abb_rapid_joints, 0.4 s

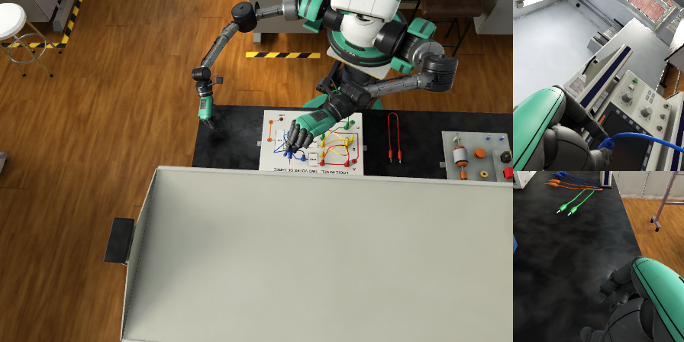R joints 81 61 -65 72 111 -54 0, 645 -310 63, -9 52 -85, 99 17 0, 19, tips 15 23 125, 15 70 125, 6 44 74, -10 40 66, -21 39 59. L joints 144 27 -109 62 97 -31 10, 754 103 475, 68 -10 -73, -63 44 -64, 1, tips 13 -34 125, 17 -55 126, 6 -45 63, -10 -42 56, -22 -42 51. Torso joints 163. Base. Camera 1142 346 1396, -28 -28 -92, -57 82 -8
T_ROB_R: MoveAbsJ [80.8,61.1,-65.4,72.4,110.7,-54.2,-0.4], vmax, fine, tool0;
T_ROB_R: g_MoveTo 18.6;
T_ROB_R: Set_thumb [14.9,23.1,124.7];
T_ROB_R: Set_index [15.3,69.8,125.3];
T_ROB_R: Set_middle [5.9,43.7,74.3];
T_ROB_R: Set_ring [-9.5,40.3,65.7];
T_ROB_R: Set_little [-21.2,39.3,59.5];
T_ROB_L: MoveAbsJ [143.7,27.2,-109.2,61.6,96.6,-31.3,10.2], vmax, fine, tool0;
T_ROB_L: g_MoveTo 0.9;
T_ROB_L: Set_thumb [13.4,-34.0,124.7];
T_ROB_L: Set_index [16.8,-54.7,126.5];
T_ROB_L: Set_middle [6.1,-45.0,62.9];
T_ROB_L: Set_ring [-10.4,-41.8,56.1];
T_ROB_L: Set_little [-21.8,-41.9,50.7];
Set_torso [163.3];
Set_base [0.0,0.0,0.0];

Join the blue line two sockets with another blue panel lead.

T_ROB_R: g_MoveTo 18.5;
T_ROB_R: Set_thumb [15.1,23.1,124.6];
T_ROB_R: Set_index [15.1,69.5,125.2];
T_ROB_R: Set_middle [5.8,43.2,73.9];
T_ROB_R: Set_ring [-9.5,39.9,65.2];
T_ROB_R: Set_little [-21.0,38.9,59.2];
T_ROB_L: MoveAbsJ [147.6,14.8,-111.1,56.1,96.5,-45.9,32.8], vmax, fine, tool0;
T_ROB_L: g_MoveTo 0.0;
T_ROB_L: Set_thumb [16.4,-53.8,117.8];
T_ROB_L: Set_index [20.0,-33.6,117.5];
T_ROB_L: Set_middle [6.1,-44.7,63.5];
T_ROB_L: Set_ring [-10.1,-41.7,56.4];
T_ROB_L: Set_little [-21.1,-41.1,51.3];
Set_base [-0.1,0.0,0.0];
